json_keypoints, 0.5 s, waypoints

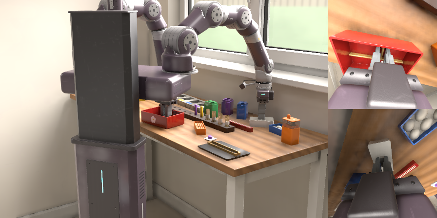R 467 -420 863, 1 0 -100, -98 -20 -1, 11. L 356 -12 843, 0 0 -100, -40 -91 0, 16. Base. Camera -1380 -718 1371, 89 37 -25, 38 -93 -1
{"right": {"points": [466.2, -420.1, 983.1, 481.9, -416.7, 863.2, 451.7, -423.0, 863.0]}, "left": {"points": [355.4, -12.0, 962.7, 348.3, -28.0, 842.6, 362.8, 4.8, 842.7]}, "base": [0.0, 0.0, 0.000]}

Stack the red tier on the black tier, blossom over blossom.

{"right": {"points": [465.8, -419.8, 980.0, 476.0, -417.0, 860.0, 456.0, -421.1, 859.9]}, "left": {"points": [356.6, -13.6, 967.9, 352.5, -22.2, 847.8, 360.6, -3.9, 847.9]}}
